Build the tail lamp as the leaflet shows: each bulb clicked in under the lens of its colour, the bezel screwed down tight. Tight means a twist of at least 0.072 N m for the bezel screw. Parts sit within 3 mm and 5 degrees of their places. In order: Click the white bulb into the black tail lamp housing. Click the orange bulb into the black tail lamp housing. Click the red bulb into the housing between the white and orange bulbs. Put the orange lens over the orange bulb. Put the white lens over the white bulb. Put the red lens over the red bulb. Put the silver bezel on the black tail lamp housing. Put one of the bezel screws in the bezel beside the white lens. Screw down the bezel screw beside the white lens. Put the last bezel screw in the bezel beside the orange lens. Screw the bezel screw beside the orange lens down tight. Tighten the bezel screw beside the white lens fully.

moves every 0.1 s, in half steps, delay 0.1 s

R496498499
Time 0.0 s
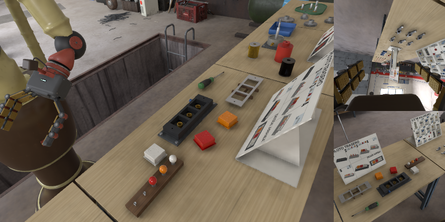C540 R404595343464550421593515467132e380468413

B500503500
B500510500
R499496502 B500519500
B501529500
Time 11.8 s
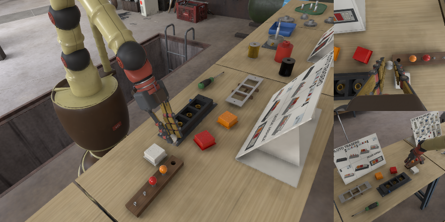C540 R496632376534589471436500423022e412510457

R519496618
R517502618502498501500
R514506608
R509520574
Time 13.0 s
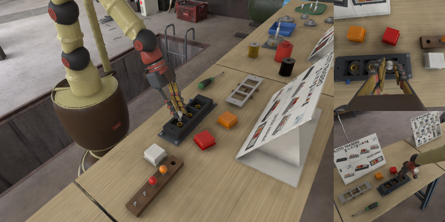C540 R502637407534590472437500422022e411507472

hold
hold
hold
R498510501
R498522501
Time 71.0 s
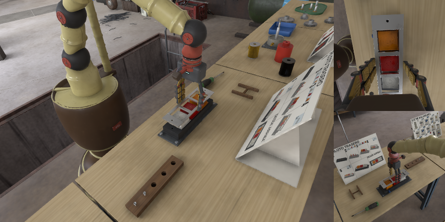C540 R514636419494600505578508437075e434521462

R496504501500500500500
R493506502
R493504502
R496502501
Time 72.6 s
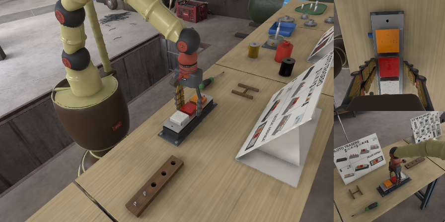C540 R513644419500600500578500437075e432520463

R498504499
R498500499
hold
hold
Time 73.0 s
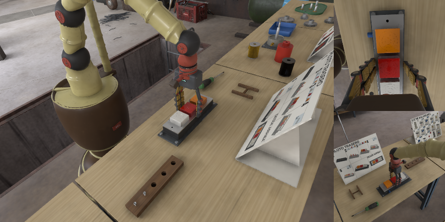C540 R513645419500600500578500437075e433521463

R498498499500500500514
R498498499500500500511
hold
hold
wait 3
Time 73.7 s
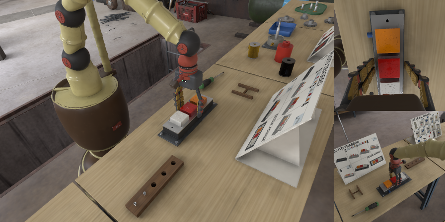C540 R513645419500600500578500437086e433521463

hold
R496484499
R496460499
R489444480501506498460
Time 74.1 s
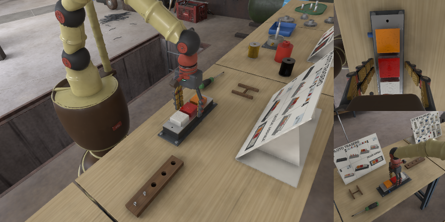C540 R513644419500600500578500437086e433521463

R474444446501518498460
R460462415500530500460
R453480397500540500500
R451494392499546502500
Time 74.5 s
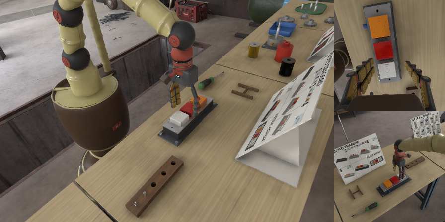C540 R507635407501600500568499427086e428518461

R451498392500550500460
R452498394498554499460
R450496393498558501460
R451496392498558501460
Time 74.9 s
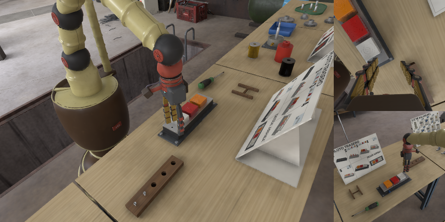C540 R498635385501600500537500407058e426521452

R451496392500558500468
R453498392500558500500
R453498392498558499500
R452498394498554501500
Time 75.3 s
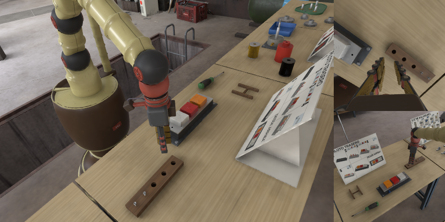C540 R488634363501600501496501400023e424525440

R452496394498552501500
R453502397498546499500
R456516402498540499500
R464530423498528499500
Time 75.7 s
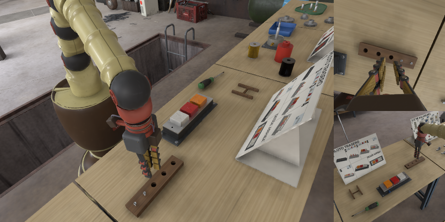C540 R478635341501600500461501408022e423533428

R481540459498516501500
R495534490498508501500
R501516504
hold
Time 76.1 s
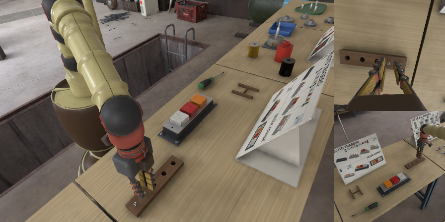C540 R474643333500600500451500413022e423540420

hold
R499496502
hold
hold
R503494505
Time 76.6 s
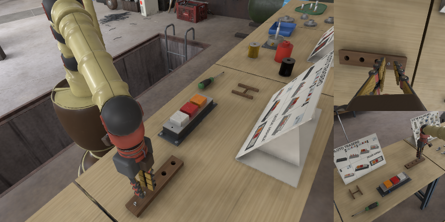C540 R474643333500600500451500413022e423540420

R502494507
hold
hold
hold
R499508502
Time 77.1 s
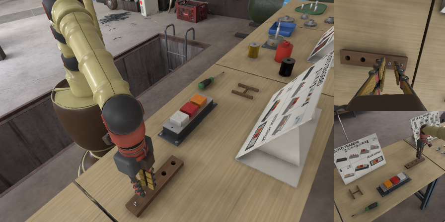C540 R474643333500600500451500413022e423539420

R499518504
R499524504
R501518504
R499514504
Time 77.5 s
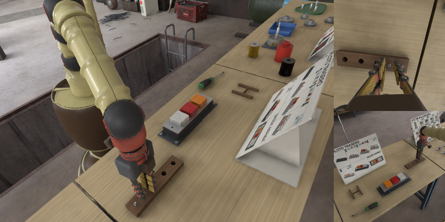C540 R474647333500600500451500413022e423540419

R499510502
R499504502
hold
hold
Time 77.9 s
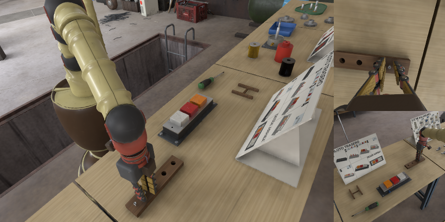C540 R474649333500600500451500413022e424541419

hold
hold
R499496502500500500486
hold
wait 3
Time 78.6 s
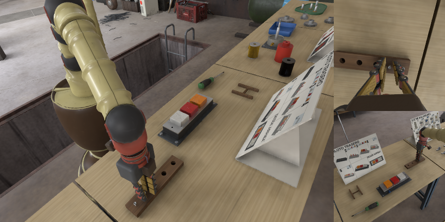C540 R474649333500600500451500413016e424541419

hold
R499494504500500500497
R499484504
R499472504
